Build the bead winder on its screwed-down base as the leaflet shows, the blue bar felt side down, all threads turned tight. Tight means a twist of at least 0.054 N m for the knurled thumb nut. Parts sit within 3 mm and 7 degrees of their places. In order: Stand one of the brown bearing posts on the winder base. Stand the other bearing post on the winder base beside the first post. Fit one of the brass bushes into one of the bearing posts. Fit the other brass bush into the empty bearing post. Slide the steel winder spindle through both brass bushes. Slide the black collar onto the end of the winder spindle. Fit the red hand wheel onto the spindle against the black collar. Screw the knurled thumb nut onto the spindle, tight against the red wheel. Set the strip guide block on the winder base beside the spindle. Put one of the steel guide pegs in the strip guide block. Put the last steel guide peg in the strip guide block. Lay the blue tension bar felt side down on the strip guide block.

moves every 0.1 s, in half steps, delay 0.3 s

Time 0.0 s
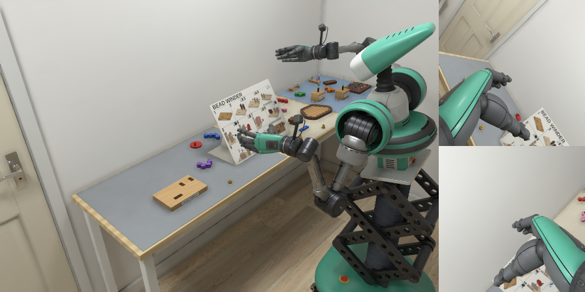C530 R563631672402514490492513599096t515488623i521606624m504606625r487607622l472604602e673644704 L525662554474507596597499526096t515512623i521394624m504394625r487393622l472396602e592735538

hold
E491500
E467500
E433500
E399500
E373500
E361500
E365500
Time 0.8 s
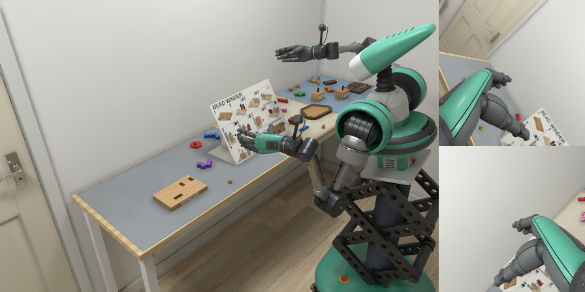C530 R563631672402514490492513599096t515488623i521606624m504606625r487607622l472604602e673644704 L525662554474507596597499526096t515512623i521394624m504394625r487393622l472396602e592735538

E384500
E417500
hold
hold
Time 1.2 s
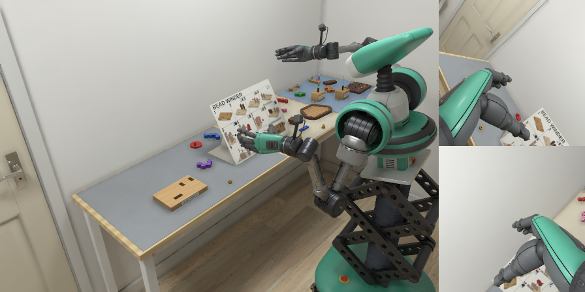C530 R563631672402514490492513599096t515488623i521606624m504606625r487607622l472604602e673644704 L525662554474507596597499526096t515512623i521394624m504394625r487393622l472396602e592735538

hold
hold
hold
hold
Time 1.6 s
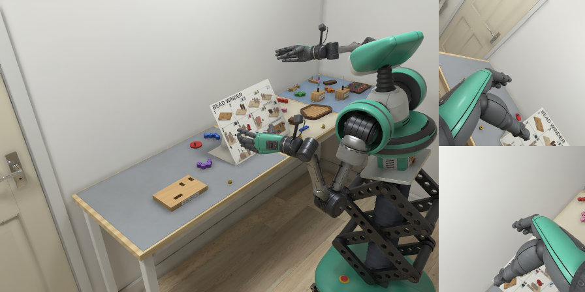C530 R563631672402514490492513599096t515488623i521606624m504606625r487607622l472604602e673644704 L525662554474507596597499526096t515512623i521394624m504394625r487393622l472396602e592735538

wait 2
Li498500500m500512501r500507501l500501500
Li496500500m500543488r500533498l502518507
Li495500500m502559464r502562474l505549500
Lm502545454r502556453l507563475
Li498500500m502521464r503532451l505545455
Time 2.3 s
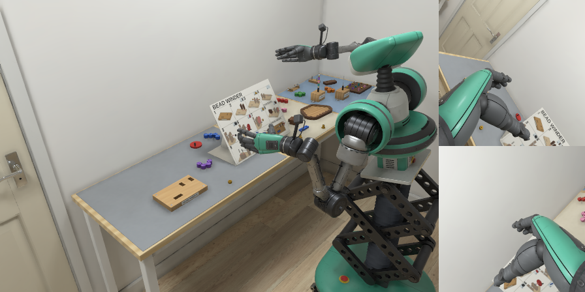C530 R563631672402514490492513599096t515488623i521606624m504606625r487607622l472604602e673644704 L525662554474507596597499526096t515512623i520394624m504401626r487397622l472397603e592735538

Lm501505484l503517458
Lm500502493r500501490l500501479
Lm500500496l501500496
Rm500499500 Lm500500497r500500498l501500498
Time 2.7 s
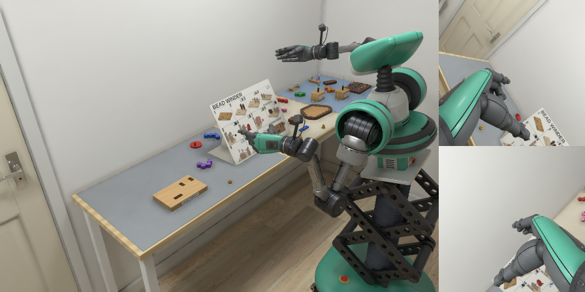C530 R563631672402514490492513599096t515488623i521606624m504606625r487607622l472604602e673644704 L525662554474507596597499526072t515512623i516396624m506456580r490460574l478462573e592735538

Ri498500500m500488501r500494501l500499500
Ri496500500m500457488r500467498l502482507 Lr500500498
Ri495500500m502442464r502438474l505451500 Lr500500498l500500499
Rm502455454r502444453l507437475
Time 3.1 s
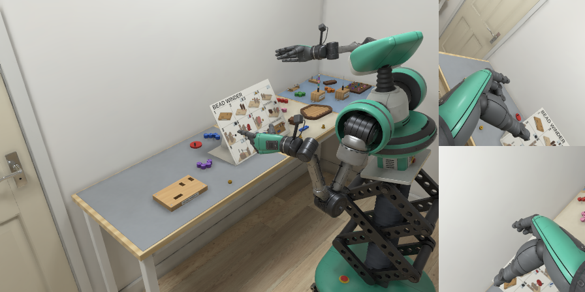C530 R563631672402514490492513599096t515488623i521606624m504606625r487607622l472604602e673644704 L525662554474507596597499526072t515512623i516395624m506456575r490461569l479462561e592735538

Ri498500500m502479465r503468451l505455455 Lr500499499
Rm501495484l503483458 Lr500499499
Rm500498493r500499490l500499479
Rm500500495l501500496
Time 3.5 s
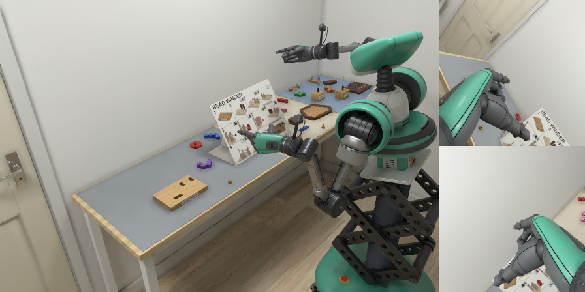C530 R563631672402514490492513599073t515488623i516604624m506546587r490542588l477545593e673644704 L525662554474507596597499526072t515512623i516395624m506457575r490461567l479461560e592735538

Rr501500498l501500498 L502506502498504504500
L503518508493510509500
Rr500500498l500501497 L505530515490516515500
Rr500500498 L506538521488522519500
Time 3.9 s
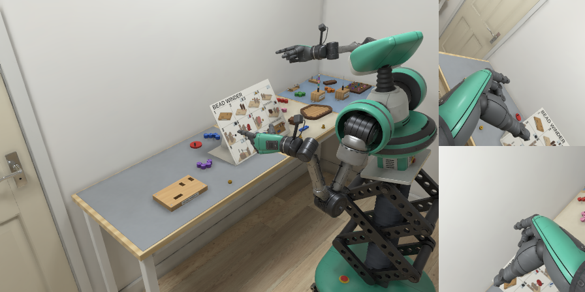C530 R563631672402514490492513599072t515488623i516605624m506544575r490540570l479538562e673644704 L525662554474507596597500526072t515512623i516395624m506457575r490460566l479461560e592735538

L508544523486524523500
L508546523484524523500
Rr500501499 L510546521484524523500
L510544523484526523500
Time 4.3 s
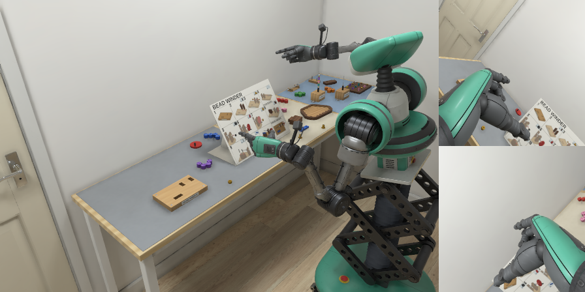C530 R563631672402514490492513599072t515488623i516605624m506544574r490540567l479539559e673644704 L526669557485512598598512513072t515512623i516395624m506457575r490460566l479461560e595737541

L508544523484526523500
L508544523484524523500
L508544523484524523500
L510544523486524523500e512500483
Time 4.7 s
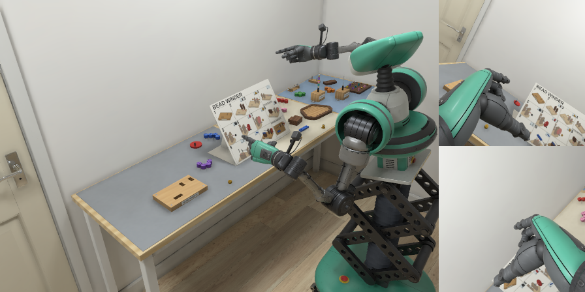C530 R563631672402514490492513599072t515488623i516605624m506544574r490540566l479539559e673644704 L528678562500522598596528494072t515512623i516395624m506457575r490460566l479461560e599738543

L510544523484526521500e517498466
L510546523484524521500e518496456
L508544523484524523500e514494455
L510544523486524523500e511492455
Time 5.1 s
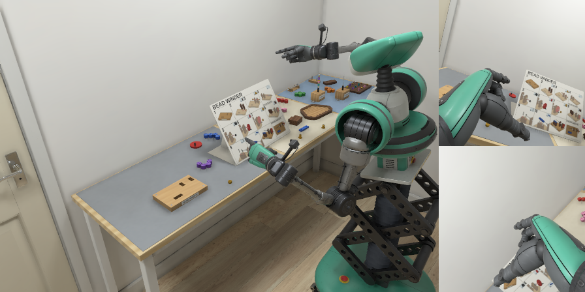C530 R563631672402514490492513599072t515488623i516605624m506544574r490540566l479539559e673644704 L531688567512534593587541474072t515512623i516395624m506457575r490460566l479461560e601739542

L510544525486524523500e506490462
L510544525484524523500
L510542523484524523500
L510542523484524521500
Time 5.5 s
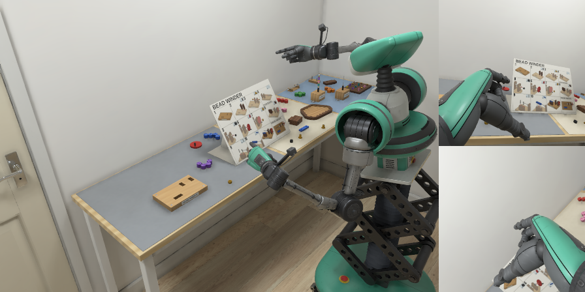C530 R563631672402514490492513599072t515488623i516605624m506544574r490540566l479539559e673644704 L533698571522547586573550454072t515512623i516395624m506457575r490460566l479461560e605737533

L510538521486522519500
L506528517490516515500
L505518511493510509500
hold
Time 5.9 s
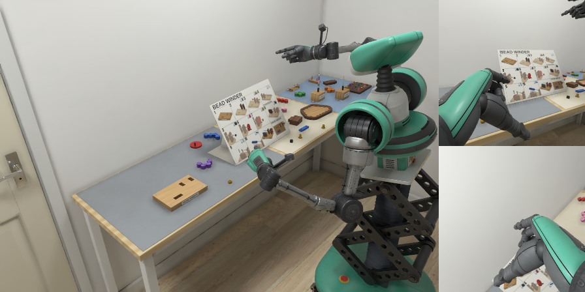C530 R563631672402514490492513599072t515488623i516605624m506544574r490540566l479539559e673644704 L535707576528560575556554437072t515512623i516395624m506457575r490460566l479461560e604736530

hold
hold
B500498500
B502492498
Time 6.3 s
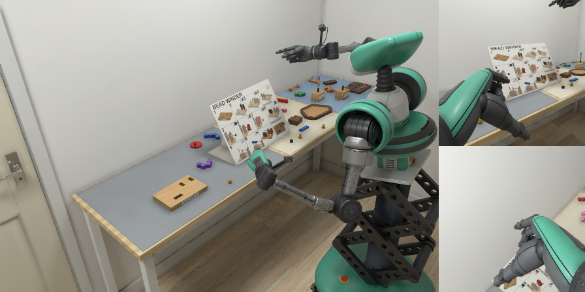C530 R563631672402514490492513599072t515488623i516605624m506544574r490540566l479539559e673644704 L536711578529564571548554431072t515512623i516395624m506457575r490460566l479461560e603736529

B505481496
B508470494
B510459493
B512451491
B514444489
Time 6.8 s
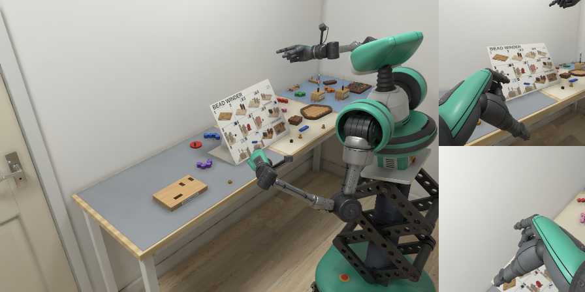C530 R565631674401514491492512599072t515488623i516605624m506544574r490540566l479539559e675644707 L537711580529564571548554431072t515512623i516395624m506457575r490460566l479461560e604736533

B516439488
B516434487
B517431487
B517431487
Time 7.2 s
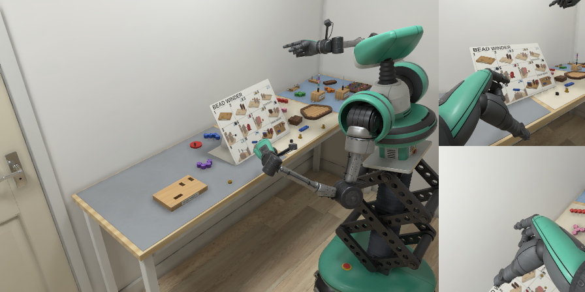C530 R576631696401514493495513599072t515488623i516605624m506544574r490540566l479539559e687644725 L546711602531564570547554430072t515512623i516395624m506457575r490460566l479461560e611736552

B517433487
B515436488
B514441489
R500498496 B513447490
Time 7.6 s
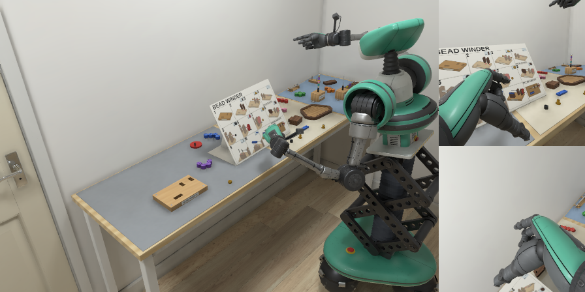C530 R593631725401514497499513599072t515488623i516605624m506544574r490540566l479539559e705644750 L559711633534564569544554428072t515512623i516395624m506457575r490460566l479461560e623736580

B511455491
B509465493
B507475495
B504486497
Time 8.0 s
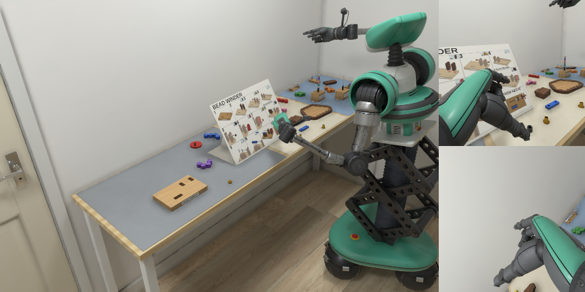C530 R610631751401514500502513599072t515488623i516605624m506544574r490540566l479539559e722644771 L573711659536564568541554427072t515512623i516395624m506457575r490460566l479461560e634736604

hold
hold
hold
hold
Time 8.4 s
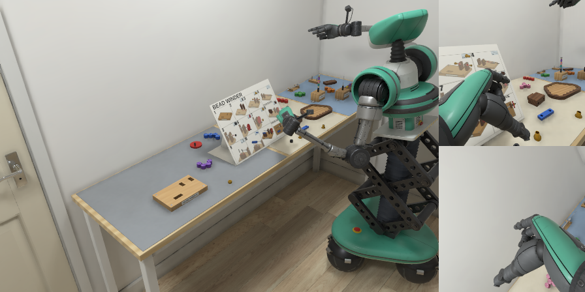C530 R618631763401514501503513599072t515488623i516605624m506544574r490540566l479539559e730644781 L579711672537564567540554426072t515512623i516395624m506457575r490460566l479461560e640736615

hold
R510516522502498490500t500502501i500498501
R519534538504496478500t500507501i499493501
R527548554505494470500t500512501i499489501
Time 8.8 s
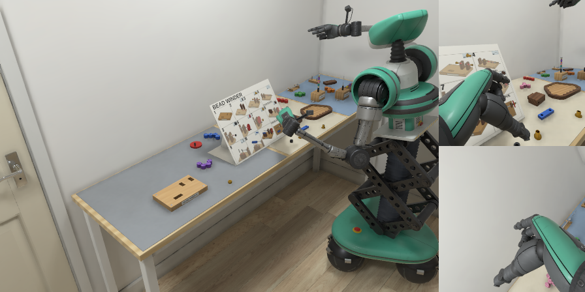C530 R617631761401514502503513599072t515488623i516605624m506544574r490540566l479539559e730644781 L579711671537564567540554426072t515512623i516395624m506457575r490460566l479461560e640736615

R529554561507492466500t500514501i500488501
R531556565507492464500i500487500
R531556565507494462500i500489500
R529556563507494462500t500503498i500495500
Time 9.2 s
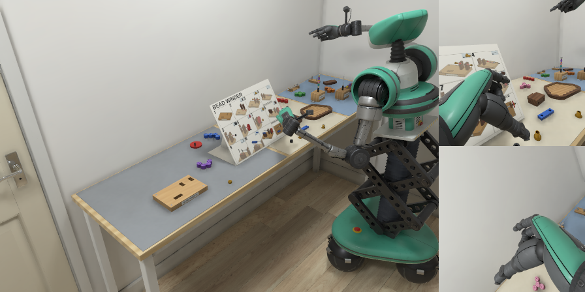C530 R620638768404527500502510599063t515493624i515598625m506544574r490540566l479539559e737646782 L579711671537564567540554426072t515512623i516395624m506457575r490460566l479461560e640736615

R527558564507492464500t500507499i500497500
R527558564507492464500t500511500i501487499m500500499r500500499
R529558565507494464500t500501500i500498500m500499500r499500500
R529556565507494464500t500505500i500495500e512502496
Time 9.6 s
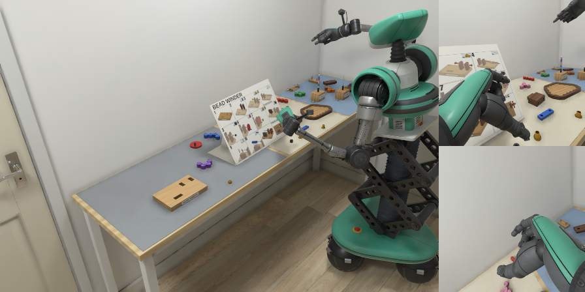C530 R627651782414551497499505600045t515504625i515585625m506544574r490540566l479539559e746650782 L579711671537564567540554426072t515512623i516395624m506457575r490460566l479461560e640736615

R527558564507492462500t500499500i500506501m500500501
R527556564507492462500
R527558564507494464500i500504500r501500500
R527560564507494464500
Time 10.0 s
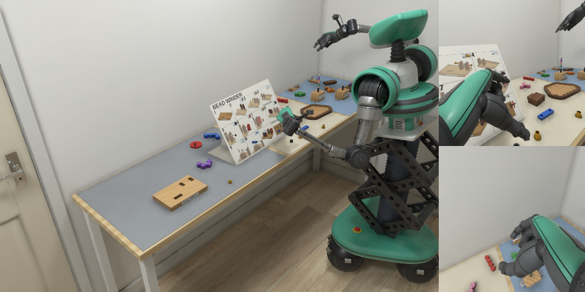C530 R634664795430571496495501600036t515511624i515579625m506543574r490540566l479539559e750652782 L579711671537564567540554426072t515512623i516395624m506457575r490460566l479461560e640736615

R527560564507494464500
R527558564507494464500
R525560564507492464500
R525560562507492464500
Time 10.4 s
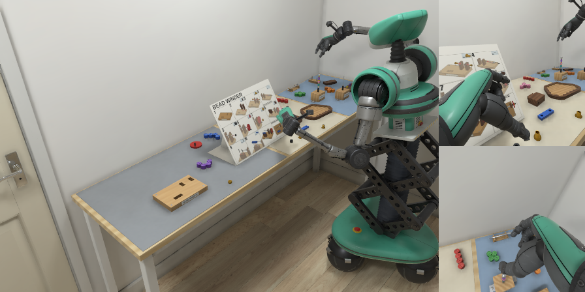C530 R640677808451587496489498599037t515511625i515583626m506544575r490540566l479539559e750654782 L579711671537564567540554426072t515512623i516395624m506457575r490460566l479461560e640736615

R527562562509494464500
R525560562509494464500
R525562564507492464500
R525562564507492464500e466504503
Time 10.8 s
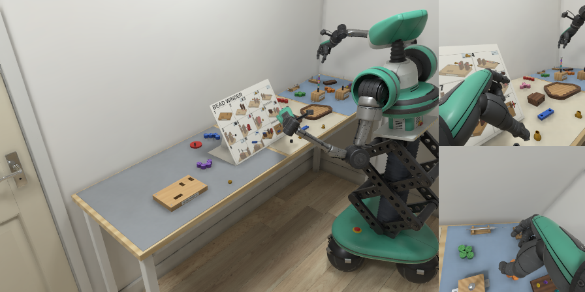C530 R647689822475597499483497599037t515511624i515583625m506544575r491540566l479539559e747655783 L579711671537564567540554426072t515512623i516395624m506457575r490460566l479461560e640736615

R527564562507494464500e460504503
R525562562507494466500
R525564562507494466500
R525562562509492466500
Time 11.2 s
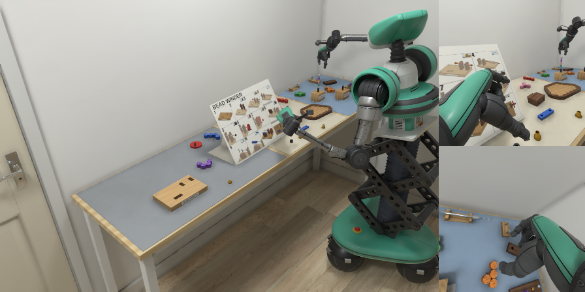C530 R653703835502600503477497597037t515511624i515583625m506544575r491540566l479539559e740657784 L579711671537564567540554426072t515512623i516395624m506457575r490460566l479461560e640736615

R523560558507492466500
R519548546508494474500
R513534530506496482500
R506516516
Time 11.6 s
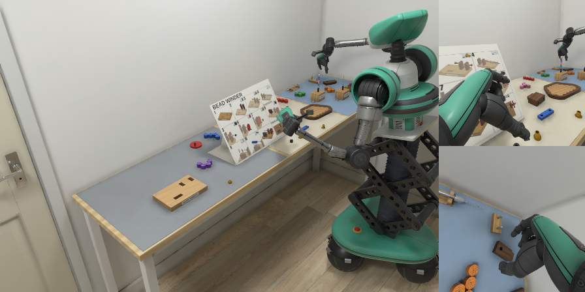C530 R660715848526596509472499596037t515511624i515583625m506544575r491540566l479539559e731660784 L579711671537564567540554426072t515512623i516395624m506457575r490460566l479461560e640736615

hold
R500498500500500500500
hold
hold
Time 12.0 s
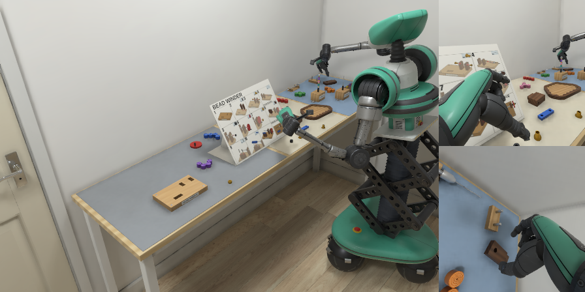C530 R664723856540591513469500595037t515511624i515583625m506544575r491540566l479539559e725663784 L579711671537564567540554426072t515512623i516395624m506457575r490460566l479461560e640736615

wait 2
R508526506502502500500
R514554510
R518572512502502500500
R516566514
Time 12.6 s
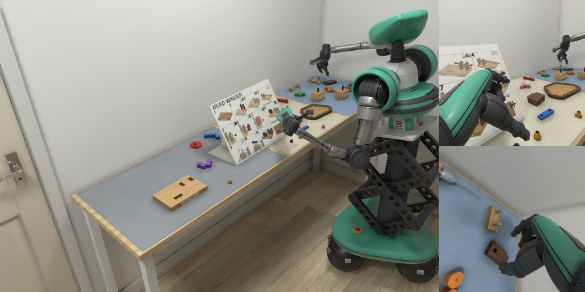C530 R664723856540591513469500595037t515511624i515583625m506544575r491540566l479539559e725663784 L579711671537564567540554426072t515512623i516395624m506457575r490460566l479461560e640736615

R514552508502500500500
R510534504
R506516502
R504506500
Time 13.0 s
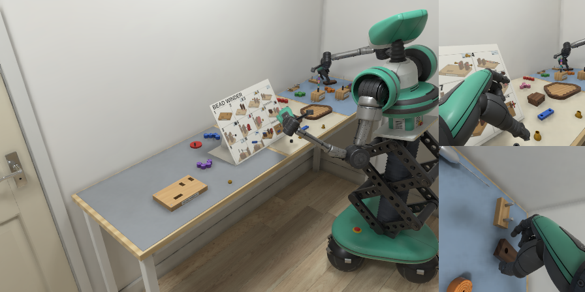C530 R667737859540591513470499595037t515511624i515583625m506544575r491540566l479539559e724668784 L579711671537564567540554426072t515512623i516395624m506457575r490460566l479461560e640736615

hold
hold
hold
Rt500499500
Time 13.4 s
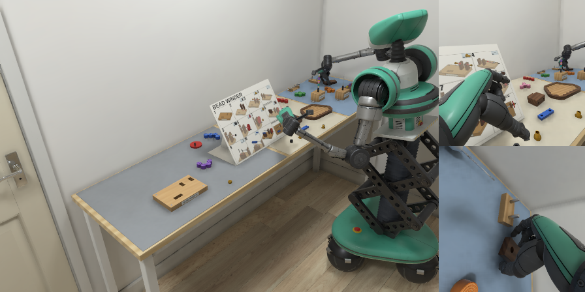C530 R668740859540590514470499595037t515511624i515583625m506544575r491540566l479539559e724670784 L579711671537564567540554426072t515512623i516395624m506457575r490460566l479461560e640736615

hold
R498498500
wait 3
Rt500502500i500497500
Rt500505500i500495500
hold
Rt500504500i500495500
Rt500504500i500495500
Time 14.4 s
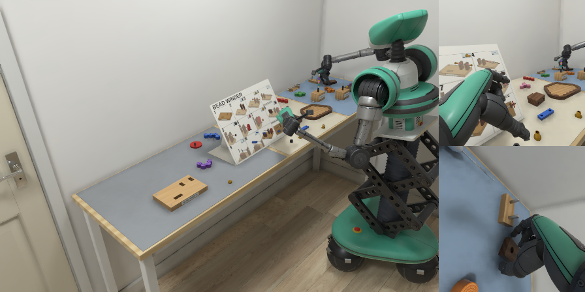C530 R668740859540590514470499595037t515511625i515582625m506544575r491540566l479539559e724670784 L579711671537564567540554426072t515512623i516395624m506457575r490460566l479461560e640736615

Ri500495500
Rt500504500i500495500
Rt500504500i500495500
Rt500504500i500495500
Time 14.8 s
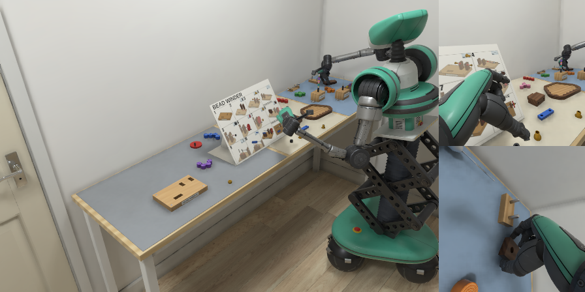C530 R668740859540590514470499595028t515517625i515575626m506544575r491540566l479539559e724670784 L579711671537564567540554426072t515512623i516395624m506457575r490460566l479461560e640736615

Rt499500500i500499500
Rt500505499i500495499m500500499
Rt501510498i501490498m500500497r500500497l500500498
Rt501514497i501487497l501500497
Rm500500497
